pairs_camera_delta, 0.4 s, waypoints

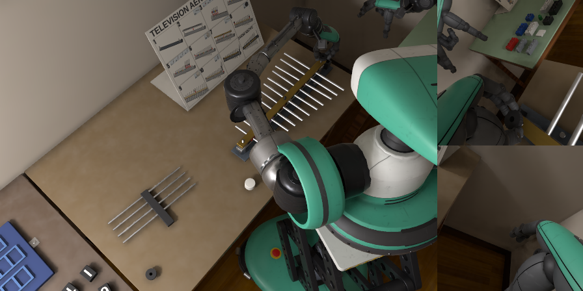R 541 -424 1261, -5 42 90, -59 -75 32, 96, tips 15 -12 123, 23 106 124, 6 106 125, -10 40 66, -22 39 60. L 359 -307 1239, 3 48 88, -94 30 -13, 22, tips 15 -29 124, 24 -65 125, 6 -66 125, -10 -42 56, -22 -42 51. Base. Camera 1835, 0 -48 -87

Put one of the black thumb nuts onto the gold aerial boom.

R: position x=+0 y=+0 z=+0 thumb thumb_x=+1 thumb_y=+0 thumb_z=+0 index index_x=-1 index_y=-1 index_z=+0 middle middle_x=+0 middle_y=+0 middle_z=+0 ring ring_x=+0 ring_y=+0 ring_z=+0 little little_x=+0 little_y=+0 little_z=+0 | L: position x=+0 y=+5 z=+8 rotation rx=+0.0 ry=+0.2 rz=-0.1 grip=-15 thumb thumb_x=+1 thumb_y=-8 thumb_z=-2 index index_x=+0 index_y=+4 index_z=-1 middle middle_x=-1 middle_y=+5 middle_z=-2 ring ring_x=+0 ring_y=+0 ring_z=+0 little little_x=+0 little_y=+0 little_z=+0 | base forward=+0 left=+0 turn_left=+0.0
